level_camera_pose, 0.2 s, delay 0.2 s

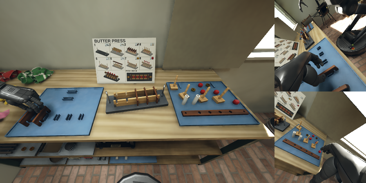R 462 237 172, 0 100 0, 10 0 100, 96, tips 15 -12 123, 21 106 124, 4 106 125, -13 107 122, -28 104 102. L -504 405 281, 1 100 0, -100 1 -3, 26, tips 14 -26 124, 24 -67 125, 6 -68 125, -10 -40 66, -21 -39 60. Base. Head 6 37. Camera 497, -1 72 70, 100 1 0
R616559293500600500510500600096t500500500i500500500m500500500r500500500l500500500 L374601320501600500400501497026t500500500i500500500m500500500r500500500l500500500 B500500500 E500500

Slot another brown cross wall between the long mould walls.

L374603320500600500400500498026m500499500
